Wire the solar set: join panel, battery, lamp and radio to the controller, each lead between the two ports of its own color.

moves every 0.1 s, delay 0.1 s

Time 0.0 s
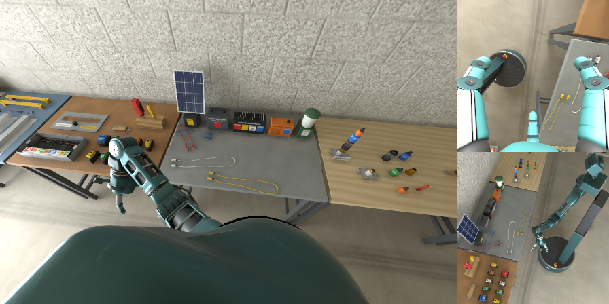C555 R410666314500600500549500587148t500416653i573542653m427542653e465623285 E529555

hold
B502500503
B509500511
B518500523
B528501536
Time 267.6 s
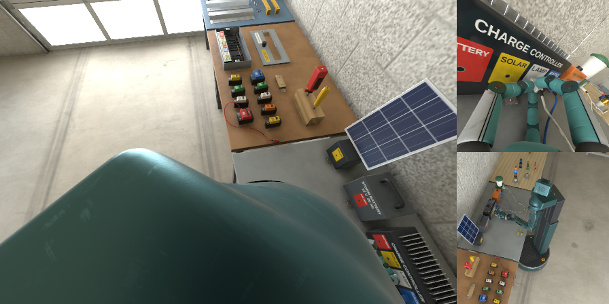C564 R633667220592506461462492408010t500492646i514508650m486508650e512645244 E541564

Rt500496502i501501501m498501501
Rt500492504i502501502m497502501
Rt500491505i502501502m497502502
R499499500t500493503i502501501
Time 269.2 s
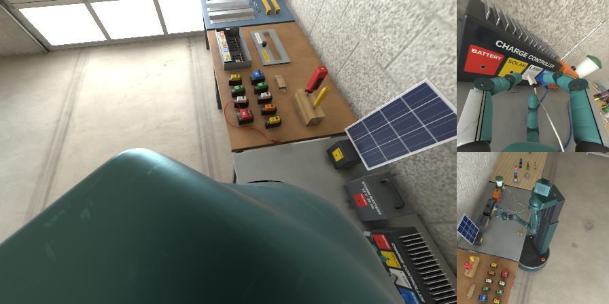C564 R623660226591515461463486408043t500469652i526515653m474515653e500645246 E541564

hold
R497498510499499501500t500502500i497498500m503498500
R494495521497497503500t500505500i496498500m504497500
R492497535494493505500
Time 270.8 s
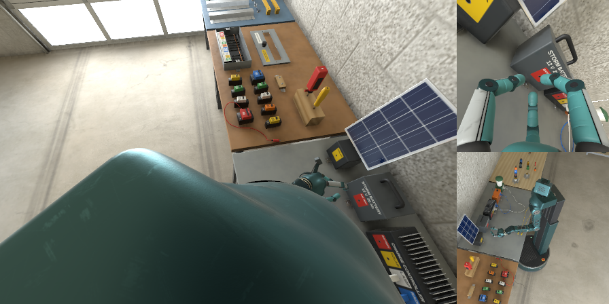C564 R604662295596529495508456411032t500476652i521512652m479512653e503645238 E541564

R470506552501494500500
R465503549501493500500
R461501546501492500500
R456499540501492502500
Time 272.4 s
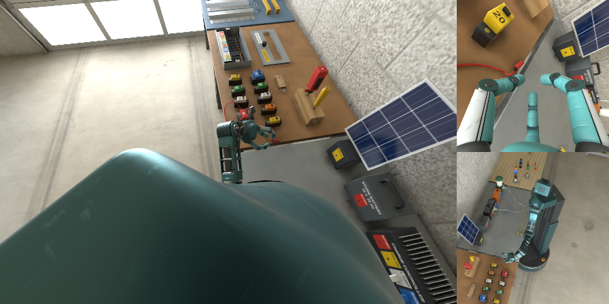C564 R545662345585553499525458413032t500476652i521512652m479512653e507642267 E541564

hold
hold
R504502503t500502500i498499500m503498500
R508505507500499500500t500504500i496498500m505497500
R512508511
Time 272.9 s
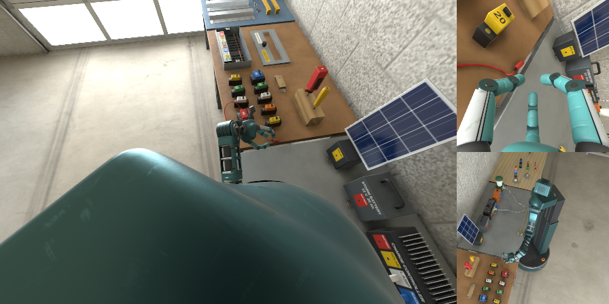C564 R546662346585553499526458413030t500477652i520512652m480512653e508642268 E541564

R513511512500498500500t500499500i499500499m501499499
R514515511t500503499i495497498m505497498
R512518509t500502500i499499500m501500500
R509518506500499500500t500501500i499499500m502499500
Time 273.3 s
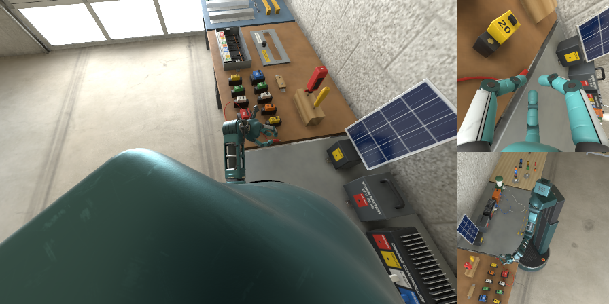C564 R551667351585553500527457414021t500480652i516509651m485509652e509641270 E541564

R505517503t500504498i495497497m506496497
R502514501t500501501i500500501m499501501
R501510500t500501500i499499500m501499500
R500506500t500499501i502501502m498501502
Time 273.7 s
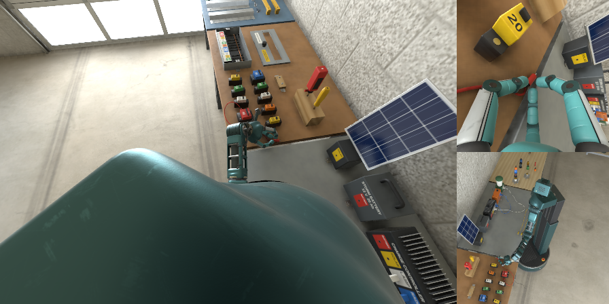C564 R553674352585553501528457414016t500482652i514508651m487508651e510641270 E541564

Rt500504501i498499501m503498501
R500502500t500503501
R500503499t500504500i496498500m504498500
Rt500502500i498499500m501499500
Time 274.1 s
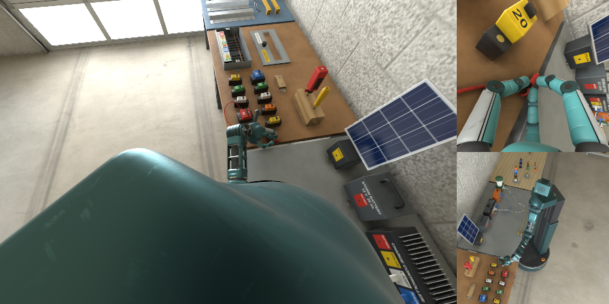C564 R553675352585553501528458414012t500486652i513508652m488507653e510641270 E541564

Rt500503499i495497498m505497497
Rt500506497i491495495m510494495
Rt500509496i489493493m513493493
Rt500505498i495497497m507496496
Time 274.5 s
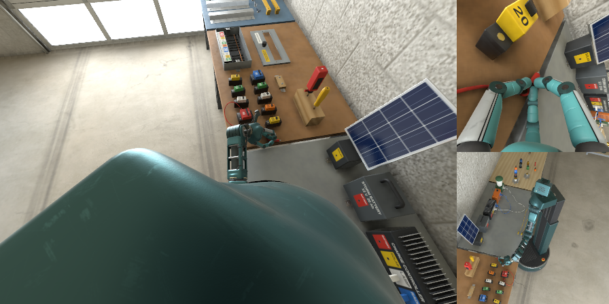C564 R553675352585553501528457414002t500489651i506504649m492505651e510641270 E541564

R500498500t500502499i501501501m504498498
R500495500
R501492501t500503499
R501489501
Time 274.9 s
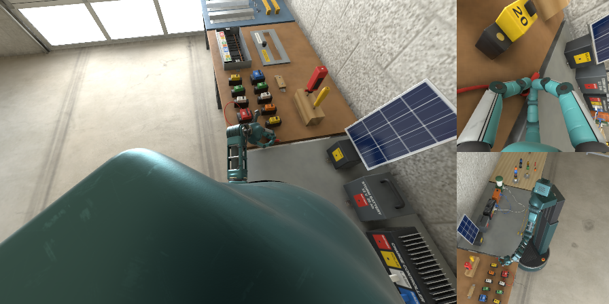C564 R553674352585553501528457414002t500488652i506504650m491505652e510641270 E541564

R500486500
R499485500
R500490500
R500496500
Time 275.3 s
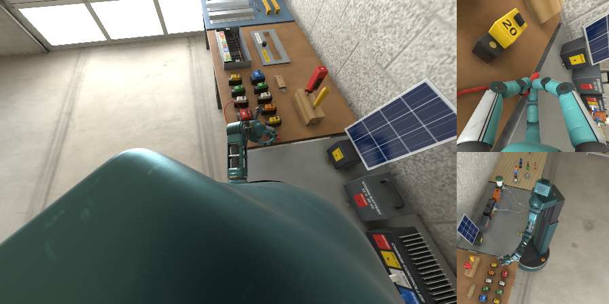C564 R553669352585553501528458414003t500489652i507504650m491505652e510641271 E541564

hold
hold
R499491500t500504498i498499499m507496497
R497481501t500505498
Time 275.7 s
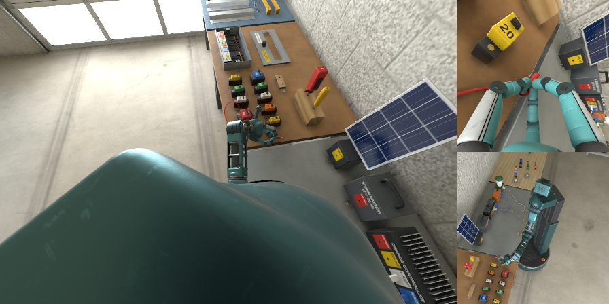C564 R553668352585553501528457414002t500489652i507504650m491505652e509641271 E541564

R493472502500499498500i497499499m507496496
R488467503500499497500
R482463504500499496500
R477461506500499496500
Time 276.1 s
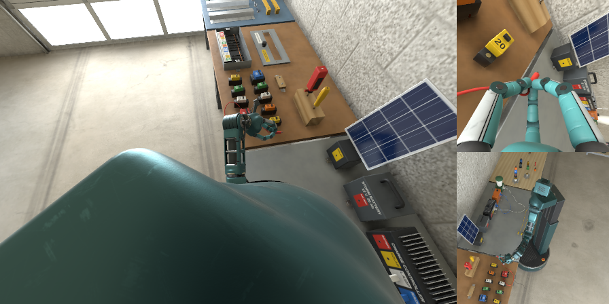C564 R548655353586550503528457414001t500489652i506503650m492505652e508640274 E541564

R473461507500499495500
R471461508501498494500
R470463508501497494500
R470464509500497494500
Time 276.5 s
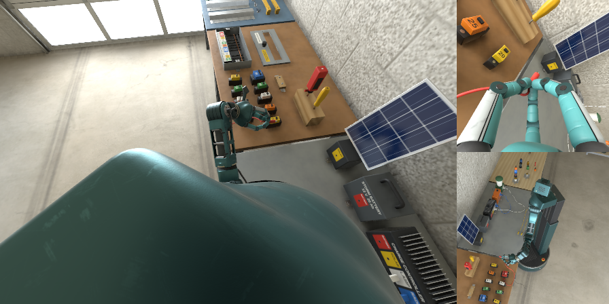C564 R537639356590543506527455415001t500489652i506503650m492505652e502637281 E541564

R470465510500496494500
R471465511501496494500
R471464511501495494500
R471464511501495494500
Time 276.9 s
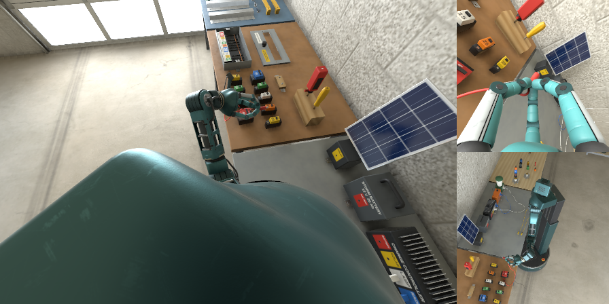C564 R525624361593536512528454416001t500489652i506503650m492505652e495632287 E541564

R471464512501494494500
R473464513501494494500
R474463515500494495500
R475462516501494495500
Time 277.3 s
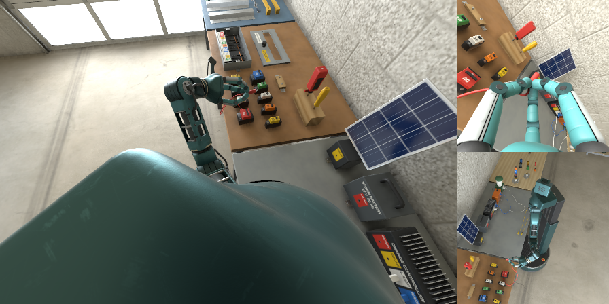C564 R514609366594528520532452418001t500489652i506503650m492505652e487625294 E541564

R477461516501495495500
R480461517501495495500
R482460518501495495500
R485460519502495495500
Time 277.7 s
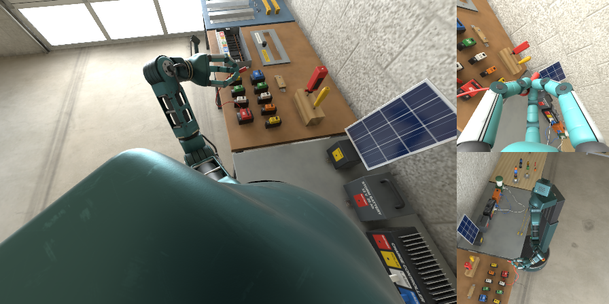C564 R505592373594521527534451420001t500489652i506503650m492505652e480616301 E541564

R488459519502495494500
R492458520502496493500
R496457519502497492500
R500456519503498492500
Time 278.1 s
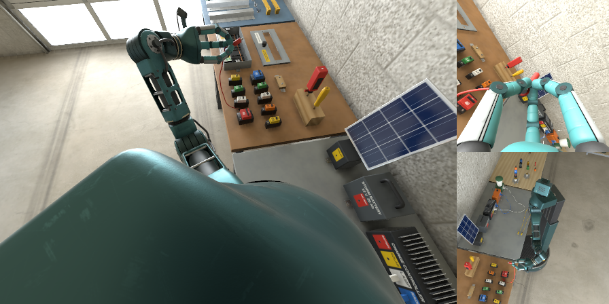C564 R501575382594512532534450420001t500489652i506503650m492505652e475606307 E541564

R503456517503499492500
R507457515503499491500
R509457511504500490500
R510459508504501490500
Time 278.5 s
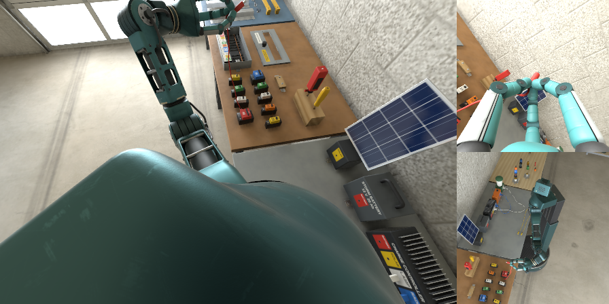C564 R503557388594498533528450418001t500489652i506503650m492505652e475596313 E541564

R510464505503501492500
R509470503502501493500
R507477501502501495500
R505483501502501496500
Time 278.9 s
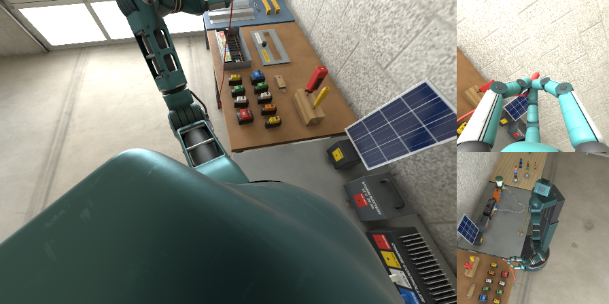C564 R507543389594488531522450416001t500489652i506503650m492505652e475591316 E541564

R503491500
hold
hold
hold
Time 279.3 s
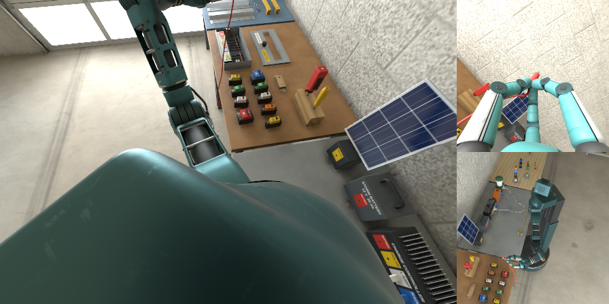C564 R507541389594486531520451415001t500489652i506503650m492505652e476590317 E541564

hold
hold
hold
hold
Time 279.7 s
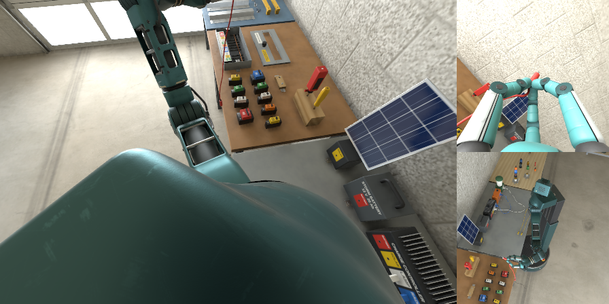C564 R507541389594486531520451415001t500489652i506503650m492505652e476590317 E541564

hold
hold
hold
hold
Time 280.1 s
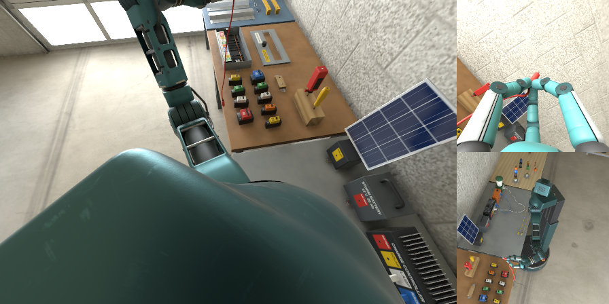C564 R507541389594486531520451415001t500489652i506503650m492505652e476590317 E541564

R506497495500502500500
R513493489500504500500
R521489482500506500500
R526488478500507500500
